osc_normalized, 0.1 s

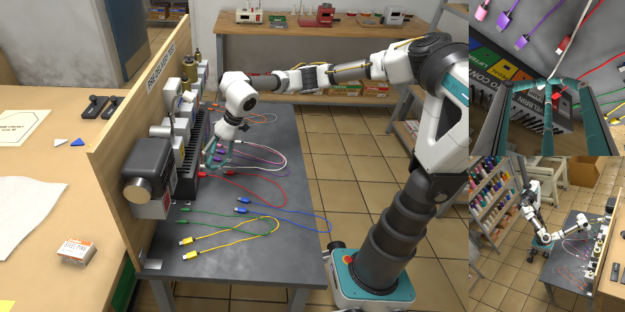R 680 -127 58, 39 4 -92, -13 99 0, 2, tips 0 -8 199, 8 5 199, 0 5 197. Base. Camera 561 629 740, 3 -77 -64, -100 -4 1

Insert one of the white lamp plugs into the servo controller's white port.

[0.000, 0.000, 0.000, 0.000, 0.000, 0.000, 1.00, 0.000, 0.000, 0.000, 0.000, 0.000, 0.000, 0.000, 0.000, 0.000, 0.000, 0.000, 0.000]
